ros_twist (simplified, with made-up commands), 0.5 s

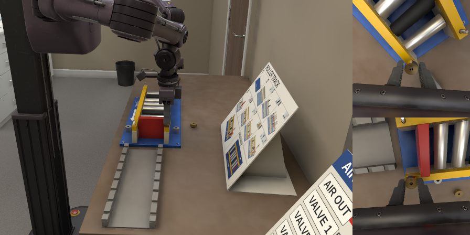R 387 -137 90, 0 0 -100, 3 100 0, 24. L 387 259 79, 0 0 -100, -74 67 0, 30. Base. Camera 415 -1182 573, 0 91 -42, 100 1 3

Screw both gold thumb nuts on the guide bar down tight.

right_twist: {linear: {x: 0.001, y: -0.001, z: 0.002}, angular: {x: 0.00, y: 0.00, z: 0.00}}
right_gripper: {position: 0.039}
left_twist: {linear: {x: 0.000, y: -0.001, z: 0.000}, angular: {x: 0.00, y: 0.00, z: 0.00}}
left_gripper: {position: 0.032}
cmd_vel: {linear: {x: 0.000, y: 0.000}, angular: {z: 0.000}}
